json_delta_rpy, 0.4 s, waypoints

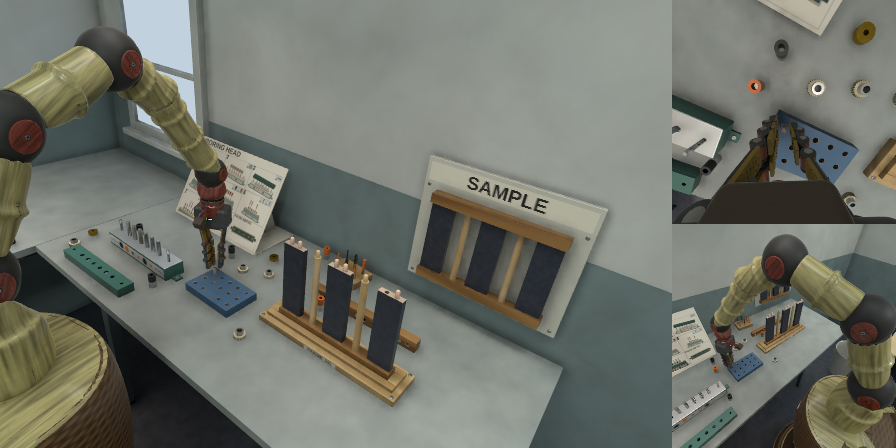R 627 54 65, 0 0 -100, 29 -96 0, 18. Base. Camera -219 -688 812, 80 35 -48, 44 -89 9

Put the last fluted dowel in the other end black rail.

{"arm": {"position": {"x": 0.2, "y": -0.1, "z": -15.5}, "rotation": {"roll": 0.0, "pitch": -0.1, "yaw": 0.1}}, "base": {"forward": 0.3, "left": 0.0, "turn_left": 0.0}}
